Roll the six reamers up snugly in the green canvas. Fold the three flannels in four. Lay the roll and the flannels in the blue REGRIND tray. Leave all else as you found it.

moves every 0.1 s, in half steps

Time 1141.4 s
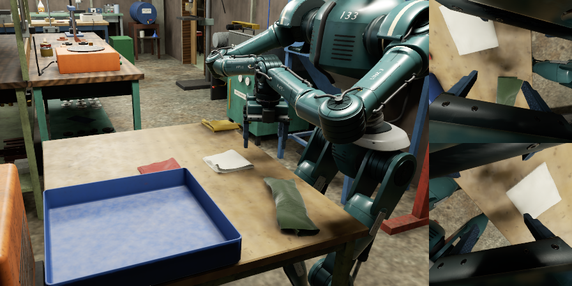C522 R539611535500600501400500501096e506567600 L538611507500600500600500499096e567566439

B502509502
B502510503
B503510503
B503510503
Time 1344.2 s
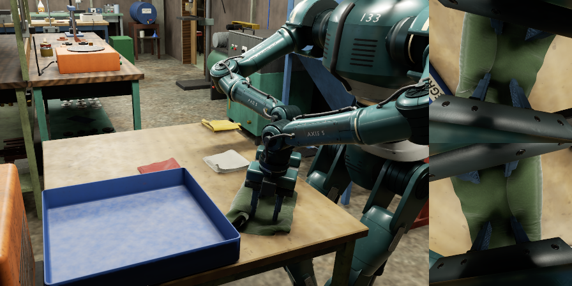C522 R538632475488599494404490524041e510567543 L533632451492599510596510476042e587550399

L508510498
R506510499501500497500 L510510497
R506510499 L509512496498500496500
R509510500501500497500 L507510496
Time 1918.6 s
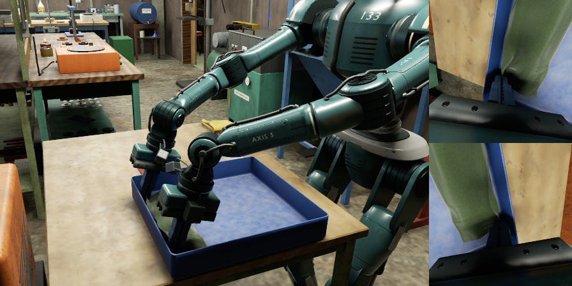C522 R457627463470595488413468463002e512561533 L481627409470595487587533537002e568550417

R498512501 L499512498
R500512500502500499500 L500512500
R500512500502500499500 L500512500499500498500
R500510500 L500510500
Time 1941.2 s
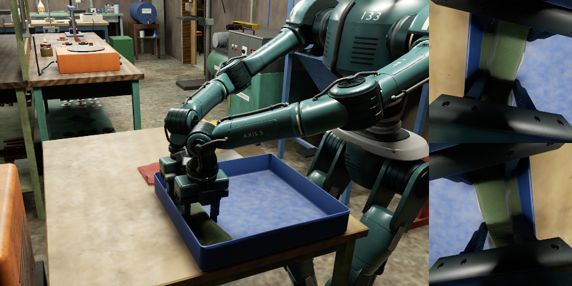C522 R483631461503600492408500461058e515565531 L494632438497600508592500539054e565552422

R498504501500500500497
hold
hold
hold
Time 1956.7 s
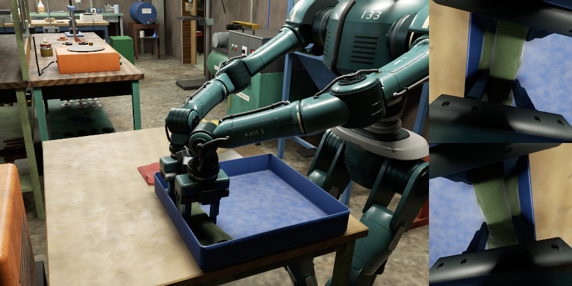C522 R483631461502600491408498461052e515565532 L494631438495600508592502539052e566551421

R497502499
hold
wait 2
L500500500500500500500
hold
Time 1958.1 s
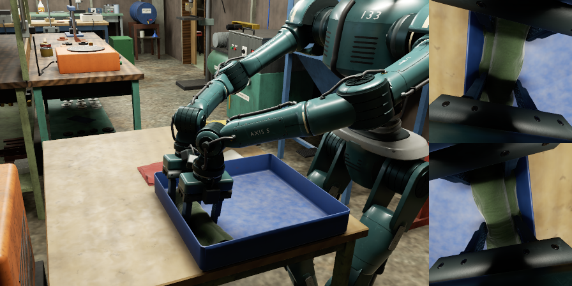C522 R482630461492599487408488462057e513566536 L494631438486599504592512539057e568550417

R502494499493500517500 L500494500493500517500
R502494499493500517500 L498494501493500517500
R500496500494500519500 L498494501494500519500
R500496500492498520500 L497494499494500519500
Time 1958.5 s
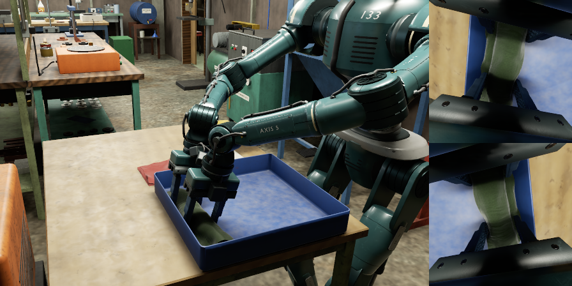C522 R483629461481597483410476463057e512568542 L494630438475597499590524538057e571549412

R497494499491498518500 L499494498492500520500
R497494499493500517500 L497494499491500518500
R497494499493500517500 L497494499493500517500
R499496498491500518500 L497494499494500519500e508496489
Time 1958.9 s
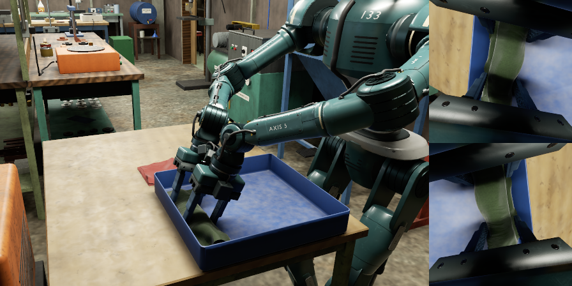C522 R482628461467591476416460464057e512570546 L493629438461592493585539536057e574548409

R498496501492500520500 L499494498494500519500
R497494499494500519500 L497494499492500520500
R497494499493500517500 L497496499491500518500
R497494499491500518500 L497494499493500517500
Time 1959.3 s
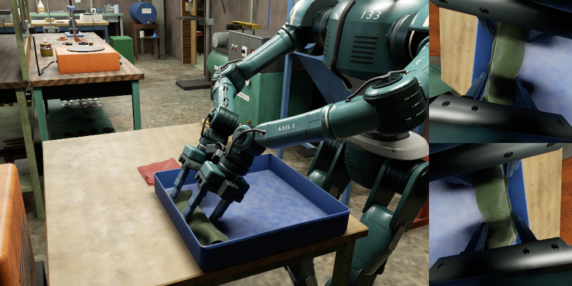C522 R482627460456585472421449467057e512571550 L493628438450586488579551533057e576548407

R497496499492500520500 L496494497494500519500
R496496497494500519500 L496494497494500519500
R496496497493500517500 L495496498492500520500
R494496496491500518500 L495496498492500520500
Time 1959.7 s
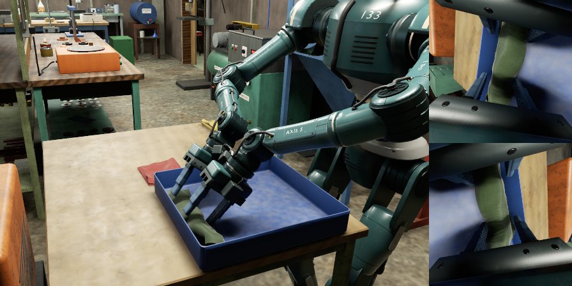C522 R482625460444576467430436470057e513573552 L492627437437576483571564530057e579551406

R495496498493500517500 L495496498495500516500
R495496498496500513500 L495496498495500512500
R495498498497500508500 L495498498497500508500
L497500499498500505500
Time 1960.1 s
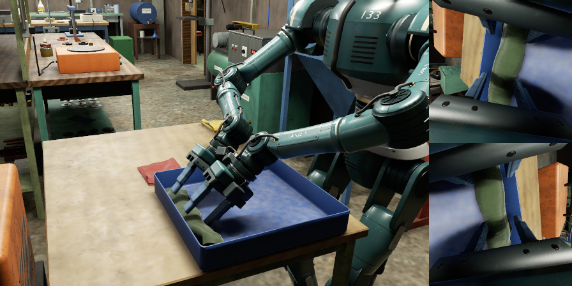C522 R481625460439571465435429472057e514575553 L492626437432571481566570528057e581554405

R497502499499500503500
R497502499
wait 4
L497500499
R497500499
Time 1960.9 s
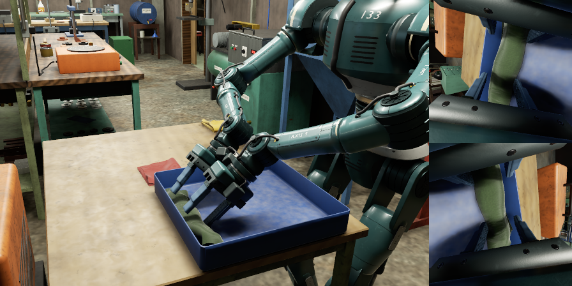C522 R481625460438570464435429473057e514575553 L492626437432570481565571527057e581554405

R496500500 L496498497
R495500498 L496498497
L496498497
R495500498499500498500 L496500497500498500500
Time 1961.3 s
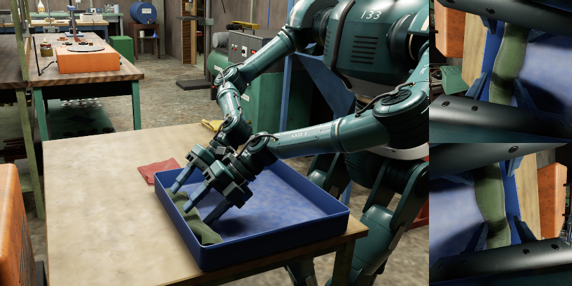C522 R480625460438570464435429473057e514575553 L491625437432570481565571527057e581554405

R495500498 L495500498
hold
L497500499
R496502500
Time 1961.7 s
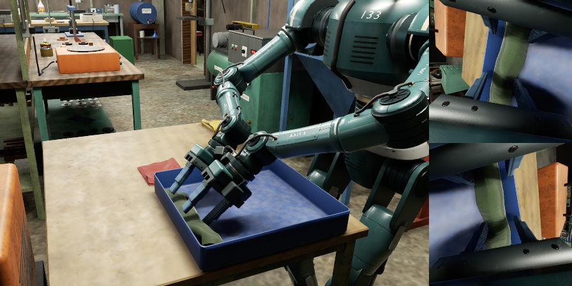C522 R480625460439570464435429473057e514575553 L491625436432570480565571528057e580554406

hold
hold
R497500499
hold
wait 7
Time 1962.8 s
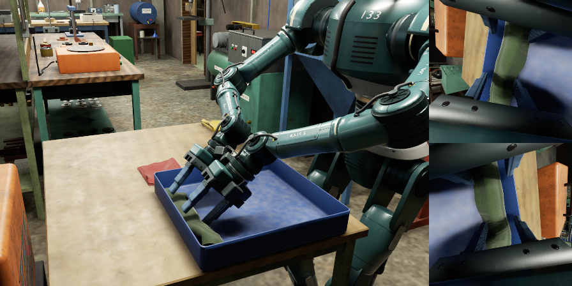C522 R480625460439570464435429473057e514574553 L491625436432570480565571528057e580554406

R500500500 L500500500
R504500503 L503500501
R512500505503500501500 L511498504
R520500508 L521498507e505494493
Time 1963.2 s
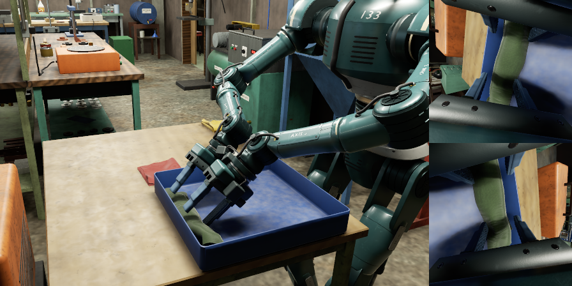C522 R481625460438570465435429472057e514575553 L492625437432570480565571528057e581554405

R526498512 L528498506
R527500518 L530498503
R523500520e497500517 L532502493499502498500
R515500521 L532502484
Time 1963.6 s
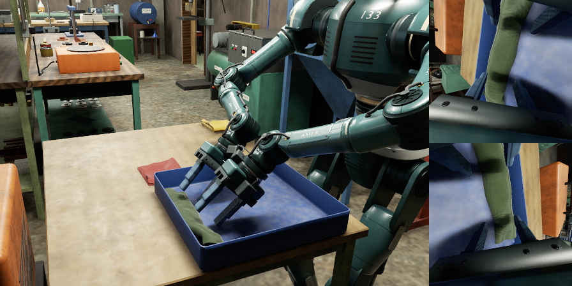C522 R486624464438571465435429472057e514575556 L498625437432571481565571528057e584553402

R512498523 L529500478
R510500524 L529500474
R505500527 L528500470
R500502527 L525500470
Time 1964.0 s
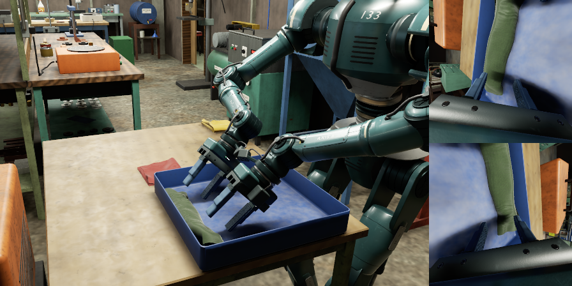C522 R488624470438570465435429472057e513575561 L505625431432571481566570527057e591552398

R496502529 L520500468
R493502530 L517502467
R491500527 L516502470
R493500521 L514502475
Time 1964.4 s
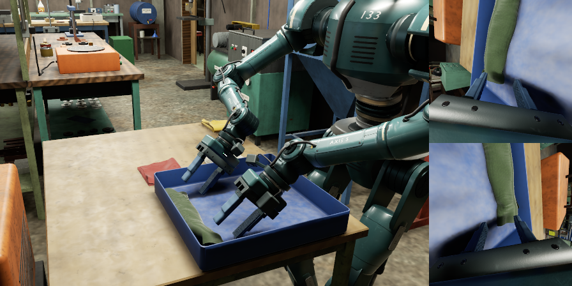C522 R486624475438570465435429472057e513575568 L509625425432571481566570527057e597551394

R496500513 L508500485
R497502508 L503500492
hold
hold
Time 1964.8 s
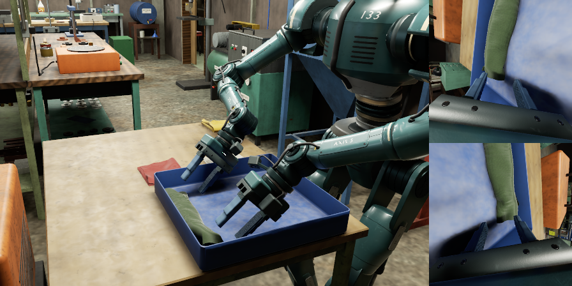C522 R486625477438570465435429472057e513575569 L510625423432571481566570527057e598550393

hold
L500500500
hold
hold
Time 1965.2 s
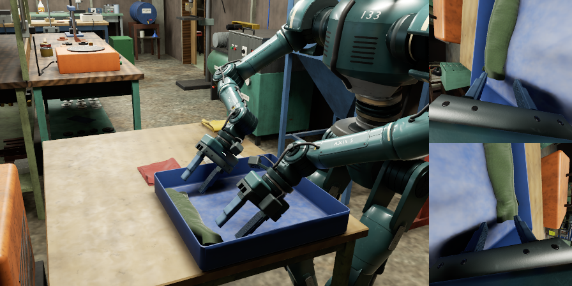C522 R486625477438570465435429472057e513575569 L510625423432571481566570527057e598550393

R497500499 L497500499
R494500496 L495500498
R491500496 L491500496
R488500495 L488500495
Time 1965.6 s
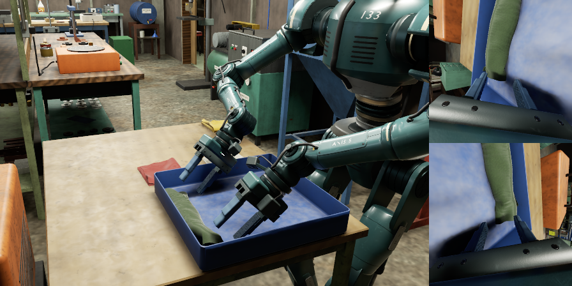C522 R484625476438570465435429472057e513574569 L509625422432571481566570527057e598550394

R488500495 L487500496e488494504
R488500495 L487500496500498500500e488496504
R489502496 L488502495e491500504
R487502497499500498500 L490502494e493500504
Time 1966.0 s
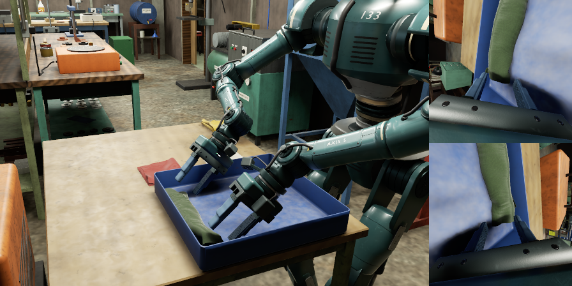C522 R482625475438570465435429472057e512574568 L506625421432571480565570528057e596550394

R488500495 L489502496e493498504
R488500495 L488500495
R488500495 L487500496
R487500496 L488500495
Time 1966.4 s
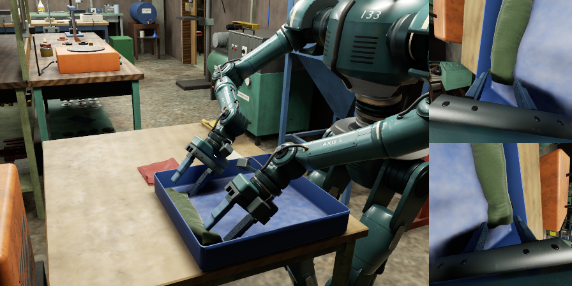C522 R479625474439571465435430472057e512573567 L503625420432571480565570528057e594550395

R487500496 L488500495
R488500495 L488498495498500501500
R487498493 L487500496
R487500493 L487500496
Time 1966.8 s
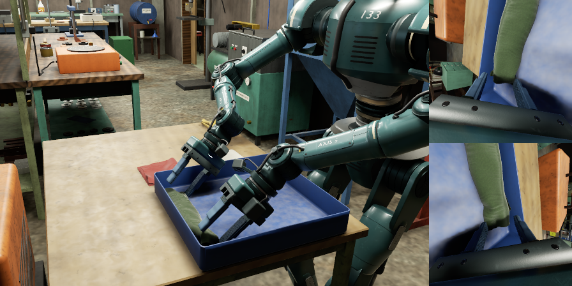C522 R477625473439571465435430472057e512573566 L501625419432570480565571527057e593550396

R487500496 L488500495
R488500495 L488500495
R489500496 L488500495
R491500496 L489500496
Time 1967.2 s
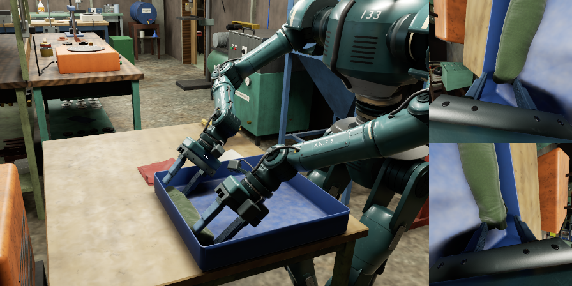C522 R474625472439571465435430472057e511572564 L498625418432570480565571527057e591550397

R492500497 L492500497
hold
hold
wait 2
R503500501500500500503 L504498503
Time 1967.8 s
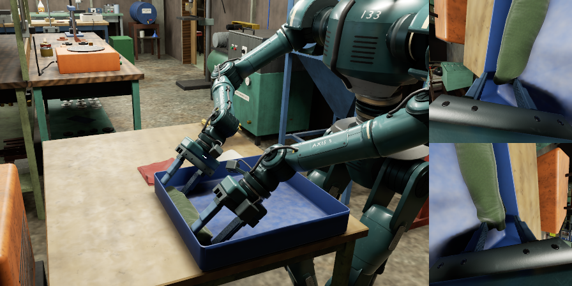C522 R473625471439571465435430472057e511572564 L497625418432570480565571527057e591550397

R509496504503502501500 L511494504499498498500
R524486512508504498500 L524486508498496492500
R538476517511506495500 L538476512498494487500
R545460522513508489500e487480500 L547460514502492481500
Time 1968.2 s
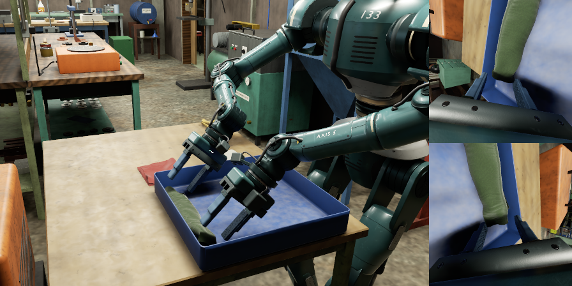C522 R479621474440574471432433471060e511572564 L504621420437574477569567529057e592547396

R545446527514506484500 L552446510504494476500e509438482
R539436529514504479500 L551436503505498470500e510430484
R533436535512502476500 L547436496509498469500
R524446548511500477500 L548446489512500471500
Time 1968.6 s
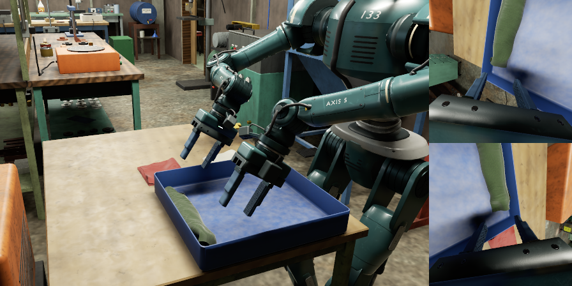C522 R487609480449583479423445467060e507565566 L513610421452585480578552533057e595534392

R514460564510500479500 L549458478512500474500
R507472577507500483500 L551470468510500475500
R503482586505500484500 L551476463509500478500
R502486593505502484500 L552480461507500479500
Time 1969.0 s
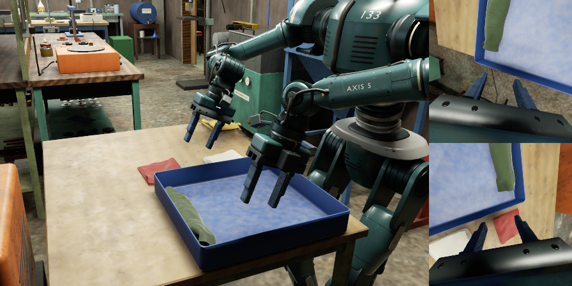C522 R489603496461590483417457464060e506560579 L524603415468594487586535537057e603528388

R502486593506500486500 L552482461507500479500
R501488591507500487500 L550484461507500479500
R502490593505500488500 L548486462508500480500
R502492593 L543488470507500483500
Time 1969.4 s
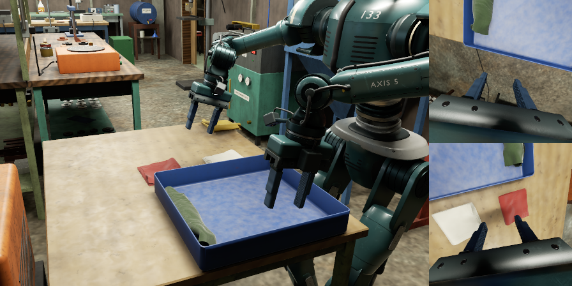C522 R489600515469594487413466463060e510555597 L535599408482598493590520538057e612525386

R501496596501500497500 L538490477506500486500e521490496
R501500596 L533492481504500489500
R502502597 L533496481504498489500
R501500596 L531496482504498489500
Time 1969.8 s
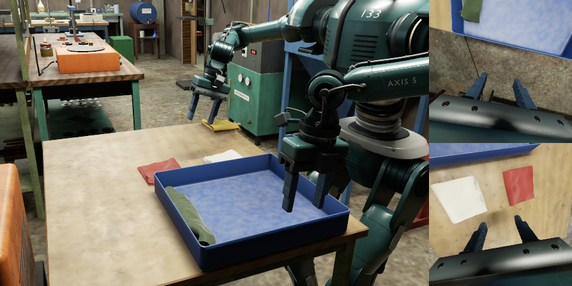C522 R489600536470595487413467463060e521546616 L542597403490599497592510539057e617524385

R501498596499502503500 L529494481504500489500
R504500597 L529494483504500489500
R506502596497500504500 L526496485504500491500
R509504594496500506500 L519498488503500492500
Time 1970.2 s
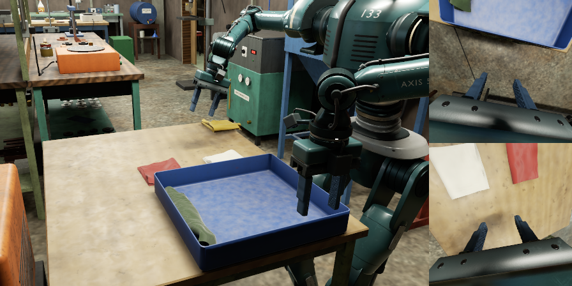C522 R490600559467593486414464464060e536531631 L549596399498600500592502539057e621524385

R514506591496500509500e587424539 L512498492
R519506591495500512500e590428528 L507498496
R521506590494500514500e587428517
R521508590495500516500
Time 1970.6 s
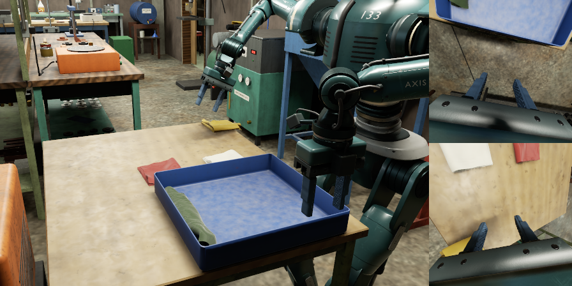C522 R494601578459589482418455465060e555515637 L550595399500600500592500539057e622525385

R523510589495500516500
R524510589494500514500
R526510588492500515500
R530514581492500520500
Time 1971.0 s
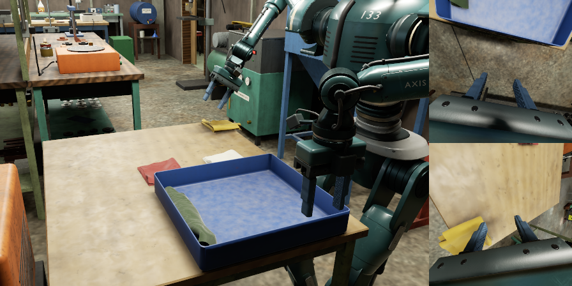C522 R499603598448583478424444467060e569504637 L550596399500600500592500539057e622525385

R534518577491500522500
R544524570490500525500
R552530563489500528500
R555532560488500529500
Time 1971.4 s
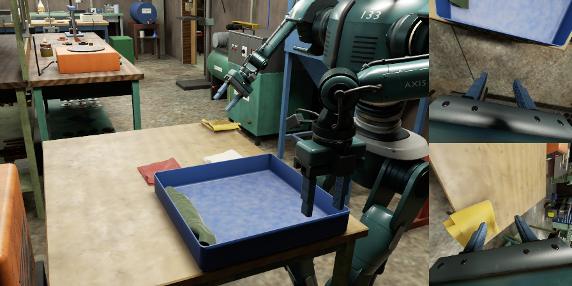C522 R509608612433569472437427473060e591513639 L550596399500600500592500539057e622525385

R554532558487500527500e577552488
R547528550489500523500e555542488
R539524541492500520500e538538490
R524516526496500513500e521526494 Le498494501
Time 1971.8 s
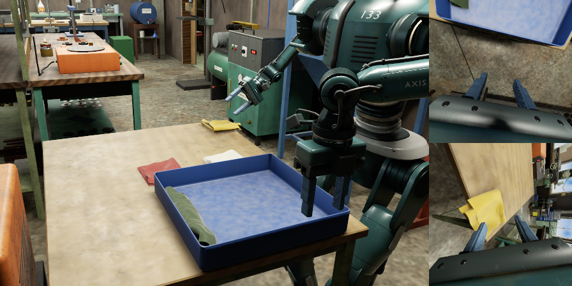C522 R518614622423554467450416478060e604523636 L550596399500600500592500539057e622524385

R511506513496500506500
R504502504
hold
hold
hold
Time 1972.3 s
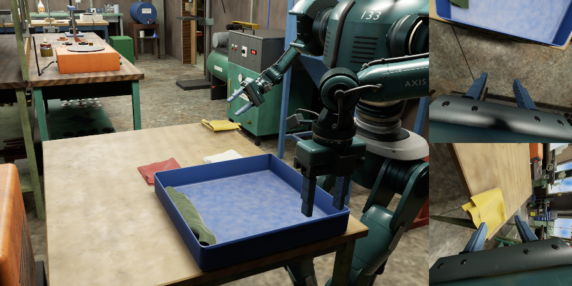C522 R519615623422553467451415479060e605525636 L550596399500600500592500539057e621524385

hold
hold
hold
hold
hold
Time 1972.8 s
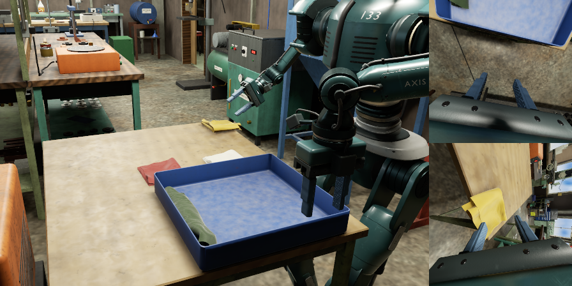C522 R519615623422553467451415479060e605525636 L550596399500600500592500539057e621524385

hold
hold
hold
hold
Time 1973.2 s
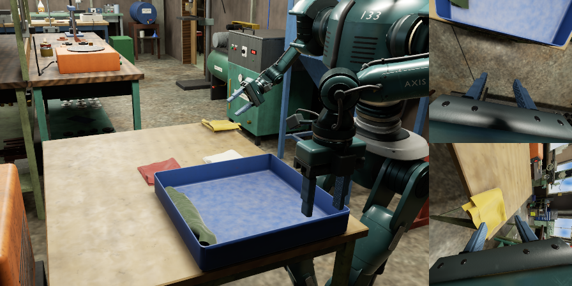C522 R519615623422553467451415479060e605525636 L550596399500600500592500539057e621524385

hold
hold
hold
hold
hold
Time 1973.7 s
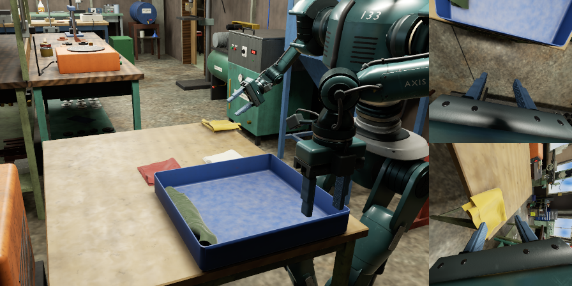C522 R519615623422553467451415479060e605525636 L550596399500600500592500539057e621524385

Re495492503
Re481482507
Re467482510
Re467476510
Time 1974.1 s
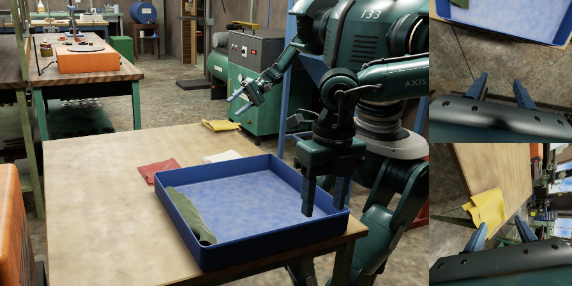C522 R519615623422553467451415479060e601522637 L550596399500600500592500539057e621524385

Re464478509
Re460478509 L500500500
Re457478508
Re454478507
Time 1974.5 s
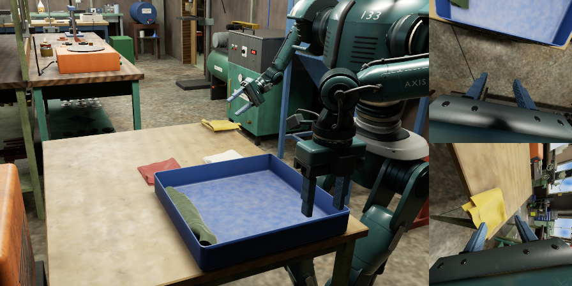C522 R519615623422553467451415479060e593518639 L550596399500600500592500539057e621524385

Re452480506
Re451482505
R500500500e445480503
Re443484502
